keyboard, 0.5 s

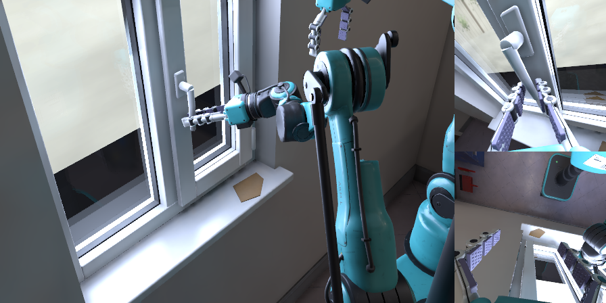R 242 554 1187, 0 100 0, -68 0 -73, 116. L -107 698 1094, -90 35 25, 32 15 94, 24. Camera 1051, -2 59 81, 100 3 0

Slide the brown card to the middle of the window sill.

R> d1 L> d27 r2 w7 i8 l7 z34
